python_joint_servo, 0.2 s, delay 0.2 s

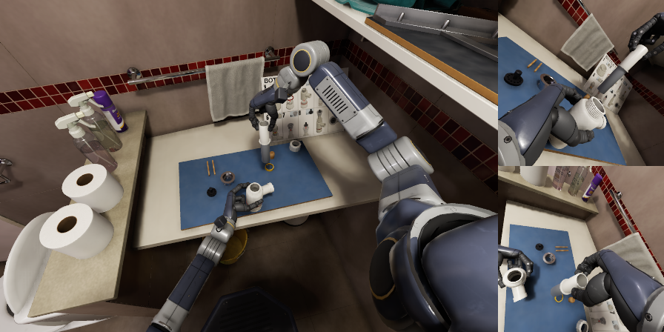R joints 39 71 -58 78 73 -86 -20, 568 -183 1097, -7 -8 -99, 65 75 -11, 24, tips 15 26 125, 24 65 126, 6 65 125, -10 43 56, -22 42 51. L joints 20 -3 -56 73 -13 12 95, 452 -125 896, 25 -96 -14, -97 -25 0, 51, tips 15 -10 124, 24 -76 126, 6 -77 125, -10 -42 56, -22 -41 51. Torso joints 665. Base. Head -14 52. Camera 106 -20 1519, 59 -15 -79, -24 -97 0
right.servo_j([0.679, 1.245, -1.009, 1.362, 1.281, -1.505, -0.345])
right.gripper.move(0.024)
right.move_thumb(0.015, 0.026, 0.125)
right.move_index(0.024, 0.065, 0.126)
right.move_middle(0.006, 0.065, 0.125)
right.move_ring(-0.010, 0.043, 0.056)
right.move_little(-0.022, 0.042, 0.051)
left.servo_j([0.356, -0.045, -0.969, 1.277, -0.226, 0.212, 1.666])
left.gripper.move(0.051)
left.move_thumb(0.015, -0.010, 0.124)
left.move_index(0.024, -0.076, 0.126)
left.move_middle(0.006, -0.077, 0.125)
left.move_ring(-0.010, -0.042, 0.056)
left.move_little(-0.022, -0.041, 0.051)
torso.move(0.665)
base.move(0.000, 0.000, 0.000)
head.move(-0.246, 0.908)

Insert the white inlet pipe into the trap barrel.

right.servo_j([0.613, 1.270, -1.033, 1.638, 1.270, -1.647, 0.004])
right.gripper.move(0.009)
right.move_thumb(0.018, 0.052, 0.116)
right.move_index(0.022, 0.049, 0.121)
right.move_middle(0.005, 0.054, 0.121)
right.move_ring(-0.010, 0.042, 0.056)
right.move_little(-0.021, 0.042, 0.051)
left.servo_j([0.357, -0.045, -0.971, 1.277, -0.223, 0.212, 1.664])
left.gripper.move(0.037)
left.move_thumb(0.017, -0.047, 0.116)
left.move_index(0.022, -0.056, 0.121)
left.move_middle(0.005, -0.058, 0.120)
left.move_ring(-0.010, -0.042, 0.057)
left.move_little(-0.021, -0.041, 0.052)
head.move(-0.243, 0.908)
